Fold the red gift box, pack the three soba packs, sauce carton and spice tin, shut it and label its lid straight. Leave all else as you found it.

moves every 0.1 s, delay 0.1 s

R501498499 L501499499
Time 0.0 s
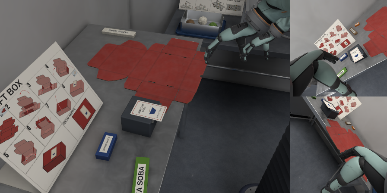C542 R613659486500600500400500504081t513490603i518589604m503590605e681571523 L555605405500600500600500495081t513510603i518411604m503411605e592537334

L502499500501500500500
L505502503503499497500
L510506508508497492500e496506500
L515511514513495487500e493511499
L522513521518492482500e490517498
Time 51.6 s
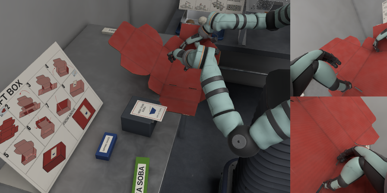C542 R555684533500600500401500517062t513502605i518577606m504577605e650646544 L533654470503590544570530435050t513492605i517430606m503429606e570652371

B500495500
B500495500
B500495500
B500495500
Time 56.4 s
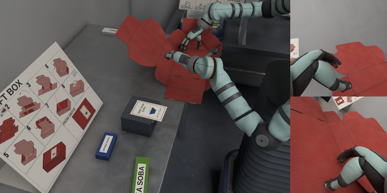C542 R556682540500600500408500462062t513502605i518577606m503577606e649640564 L529658480487562577591539484050t513492605i517430606m503429606e596666385

R497501491500485500500 L464514480512489498500e503502499
R498504492500487500500 L459517478511490498500e497499500
R500508495500492500500 L460523482509492498500
R500510498500497500500 L464531488507493499500
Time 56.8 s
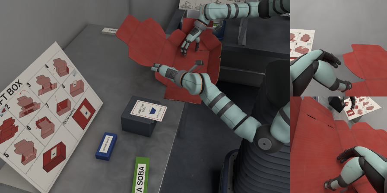C542 R555684537500600500416500445062t513502605i518577606m503577606e646641562 L511666472478550584593537503050t513492605i517430606m503429606e595666385

R501511499 L474540499504496500500
R502512499m500501500 L484543507501498500500
R502513500500500499500 L492528507
hold
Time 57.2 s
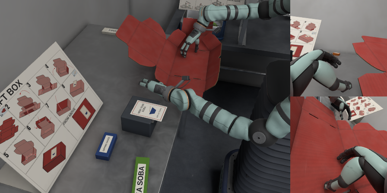C542 R555685537499600500417500445062t512501604i518577606m502575605e645641562 L503681472475546585593536508050t513492605i517430606m503429606e592664391

Rm501502501
Rm502503501
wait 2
L499499501
Rt501502500m501504501 L498500502
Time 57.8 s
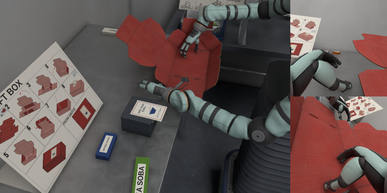C542 R555685537499600500417500445063t512501604i518577606m503576605e645641562 L503682473474547585593536508050t513492605i517430606m503429606e592664391

Ri500501499
hold
Rm502504502
Rt501502501
Ri500500501 L502498508500501501500
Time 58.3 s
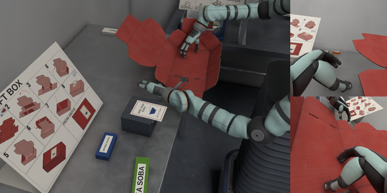C542 R555685537499600501417500445063t513501604i518577605m504576604e645641562 L503682473474547584593536508050t513492605i517430606m503429606e591664392

Rt501503501m501505502 L505498520500502502500
L508496522498503506500
Ri500499500m501506502 L510490515496505511500
L511487508495506514500
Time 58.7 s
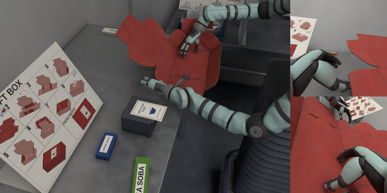C542 R555685537499600501417500445063t513501604i518578606m504576605e645641562 L505681480474547584590543504050t512492605i517430606m503429606e592664395

L511487505495506516500
Ri500499500m501506502 L510487503495506516500
Rt501503501m501507502 L511487503495507515500
L512488504494507515500
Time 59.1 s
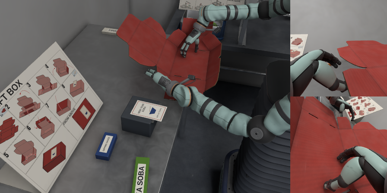C542 R555685537499600501417499445062t513501605i518577605m504576605e645641562 L511675481471547583576565490050t512492605i517430606m503429606e591664391

Rt500503501 L512489505494507515500
Rm500507502 L512488506494507515500
Rt500503500 L513488507493506515500
Rt500501500i500499500m500504501 L515487509492506514500t502501500
